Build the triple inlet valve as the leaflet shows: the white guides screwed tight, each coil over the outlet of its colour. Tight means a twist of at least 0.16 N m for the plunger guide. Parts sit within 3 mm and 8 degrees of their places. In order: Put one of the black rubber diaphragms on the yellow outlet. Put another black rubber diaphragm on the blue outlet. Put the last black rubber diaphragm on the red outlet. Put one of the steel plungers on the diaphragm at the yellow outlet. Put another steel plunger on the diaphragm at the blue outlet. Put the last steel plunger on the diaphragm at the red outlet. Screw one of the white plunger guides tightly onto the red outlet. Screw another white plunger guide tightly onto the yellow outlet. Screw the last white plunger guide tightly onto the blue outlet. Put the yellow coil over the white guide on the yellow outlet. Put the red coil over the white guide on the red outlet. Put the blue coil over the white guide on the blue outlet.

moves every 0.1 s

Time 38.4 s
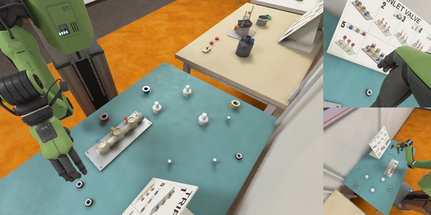C550 R435612298500600500555500416096t515488623i521606624m504606625r487607622e396623351

R500501500
R500499500
R500492500e500491499
R500484500e500482500
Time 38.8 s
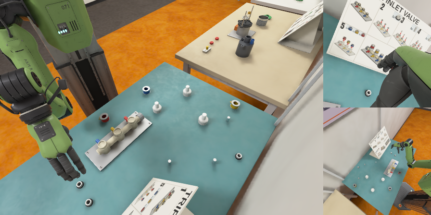C550 R435609298500600500555500416096t515488623i521606624m504606625r487607622e396622351

R500478500e501477499
R500475501e503476497
R500476500e502477497
R500480500e501479499
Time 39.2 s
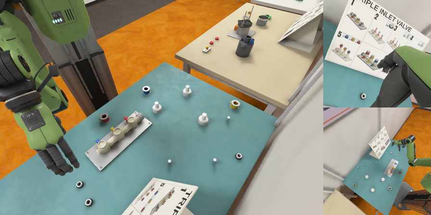C550 R435598298500600499555500416096t515488623i521606624m504606625r487607622e397611350

R500481500e500479500
R500480500e500478500
R500484500e499480502
R500491500e498486504
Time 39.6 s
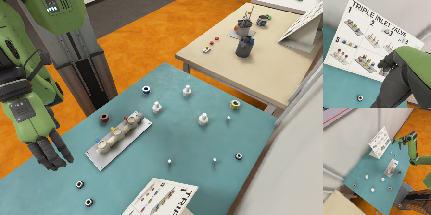C550 R435590298500600500555500416096t515488623i521606624m504606625r487607622e396602350

hold
hold
R500501500
hold
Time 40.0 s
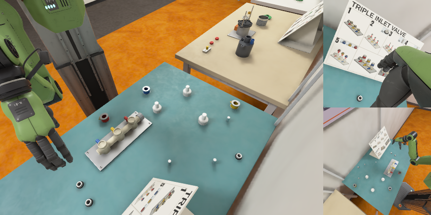C550 R435590298500600500555500416096t515488623i521606624m504606625r487607622e396601351

hold
Rm500499500
Ri498500500m500488501r500494501
Ri496500500m500457488r500467498
Ri495500500m502443464r502439474
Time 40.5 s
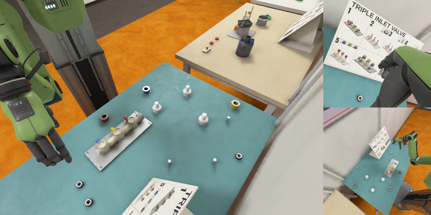C550 R435590298500600500555500416086t515488623i518605624m504573619r487582621e396601351

Rm502459455r502447453
Ri498500500m502483468r504474452
Rr501494475
Rm500498493
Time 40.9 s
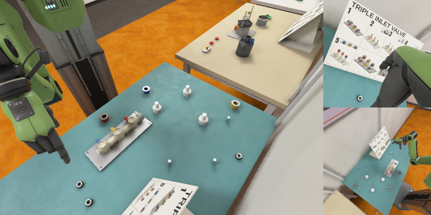C550 R435590298500600500555500416072t515488623i515605624m506544579r490540570e396601351

Rr500500495
R502503498t500507501i500493501m500500497
R504509494t500512502i500489502
R506515490500501500500t500513501i500487501
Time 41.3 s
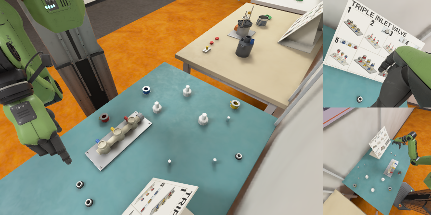C550 R436591297500600500555500416061t515495624i515598625m506544574r490540566e396601351

R508519486t500512500i500487500
R507519486500501500500t500510500i500489500
R505515490t500511500i500488500
R503509495500501499500t500512500i500488500
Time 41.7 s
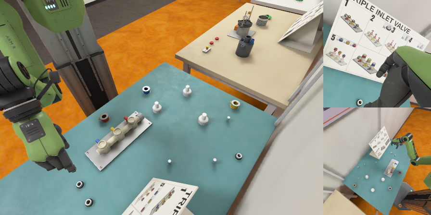C550 R439599291500600500554500416036t515511625i515580626m506544574r490540566e394602352

R502504498t500510500i500488500
Rt500509500i500495500
Rt500509500i500495500
Rt500502499i500494499
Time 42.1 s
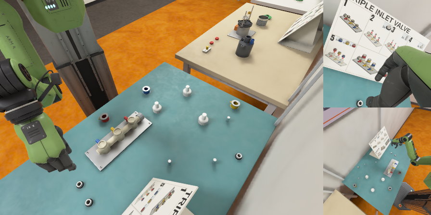C550 R439599291500600500553500415021t515522625i516572626m506543574r490540566e394602352

Rt500501500i500497500
Rt500509498i500492498m500500499 B504500509
Rt502523494i503481494m500500497r500500497 B512500524
Rt500502500i500498500m501500500r501500500 B521501542
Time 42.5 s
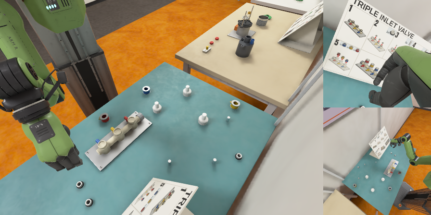C550 R447599291501600500557499418000t516537621i517556622m506543572r490540564e398602350

Rt499492502i498508502m500500501r500500501 B528501555
R504503498m500500502 B532502562
Ri499505501 B533502564
B530502559
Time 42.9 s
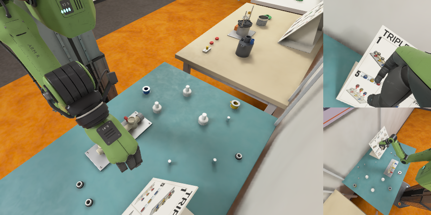C550 R482600291500600500571500430015t515525624i515568625m506543574r490540566e421602342

B525501548
B517501533
B508500516
R497499501 B502500509
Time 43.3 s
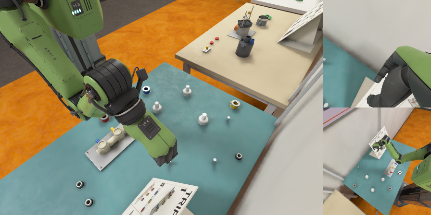C550 R497600294500600500577500436016t515525624i515568625m506543574r490540566e434602339

R496499501 B500500517
R499500501 B500500534
B500500549
B500500560
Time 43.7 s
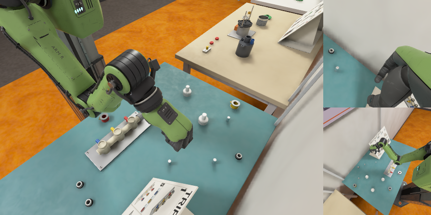C550 R509599305500600500584500446016t515525624i515568625m506543574r490540566e441602341

R501501501 B500500566
R500500501 B500500570
B500500569
B500500566
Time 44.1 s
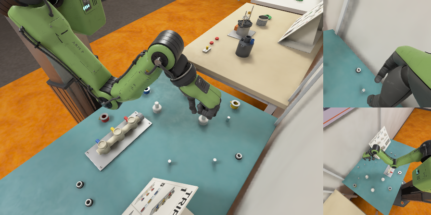C550 R530599328500600500593500464016t515525624i515568625m506543574r490540566e455602349

B500500558
B500500546
B500500533
R498501499 B500500518
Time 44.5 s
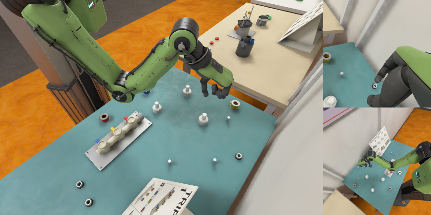C550 R539599343500600500597500476016t515525624i515568625m506543574r490540566e464602356

hold
R499501499
hold
hold
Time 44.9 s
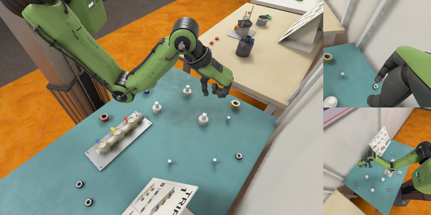C550 R539599344500600500597500477016t515525624i515568625m506543574r490540566e464602356

hold
R504506497500501500500
R508513492500503500500
R515524485500505500500
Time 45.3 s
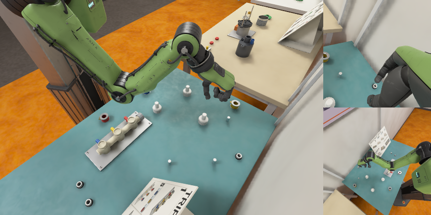C550 R542603341500600500596500474016t515525624i515568625m506543574r490540566e464602355

R522533480500506500500
R525538477500506500500
R526539475500506500500
R527539475500506499500
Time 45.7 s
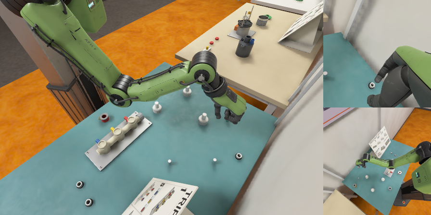C550 R552619331499600501594501465016t515525624i515568625m506543574r490540566e464602351

R527540474500505499500
R526540474499504499500
R526538475499504499500
R524535477500503499500
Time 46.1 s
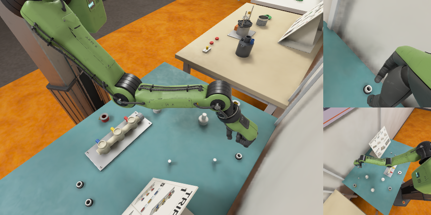C550 R563636319499600500591501459016t515525624i515568625m506543574r490540566e469597346

R520530481500502499500
R514521486
R509513491500501499500
hold
